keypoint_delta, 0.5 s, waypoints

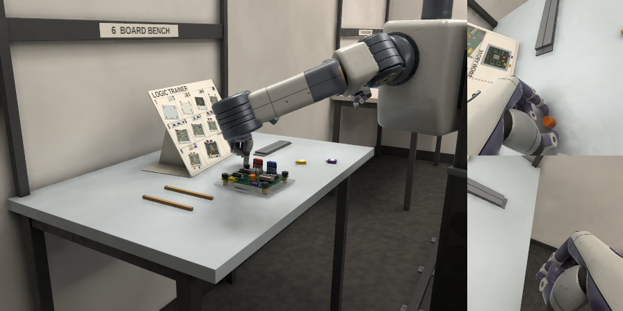R 479 269 1667, 0 100 0, -64 0 77, 0, tips 21 44 80, 17 48 125, 6 44 74, -10 40 66, -23 39 60. L 41 418 1398, 1 100 -1, -4 -1 -100, 16, tips 15 -25 124, 15 -70 125, 7 -44 74, -10 -40 66, -21 -39 59. Base. Camera 433, 0 27 96, 100 0 0

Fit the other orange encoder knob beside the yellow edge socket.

R500500500t500500500i499500500m500500500r500500501l500500500 L500500500500500511499499489t500492500i500508500m500500500r500500500l499500500 B500500500
